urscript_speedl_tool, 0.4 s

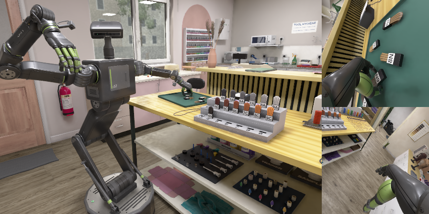R -347 69 771, 0 100 0, 81 0 -59, 96, tips 15 -12 123, 21 106 124, 4 106 125, -13 107 122, -28 104 102. L 228 400 1724, 12 91 38, -96 1 28, 27, tips 15 -18 124, 15 -76 125, 6 -44 73, -10 -40 64, -22 -41 56. Base. Camera 421, -1 28 96, 100 2 0

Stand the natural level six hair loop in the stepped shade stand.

speedl(in_tool([0.000, 0.000, 0.000, 0.00, 0.00, 0.00]), a=5) # right
rq_move(0) # right
set_thumb([0.000, 0.000, 0.000]) # right
set_index([0.000, 0.000, 0.000]) # right
set_middle([0.000, 0.000, 0.000]) # right
set_ring([0.000, 0.000, 0.000]) # right
set_little([0.000, 0.000, 0.000]) # right
speedl(in_tool([-0.011, 0.002, -0.021, -0.02, 0.38, 0.00]), a=5) # left
rq_move(182) # left
set_thumb([0.000, 0.000, 0.000]) # left
set_index([0.000, 0.000, 0.000]) # left
set_middle([0.000, 0.000, 0.000]) # left
set_ring([0.000, 0.001, 0.000]) # left
set_little([0.002, 0.003, 0.008]) # left
set_base([0.000, 0.000, 0.000])
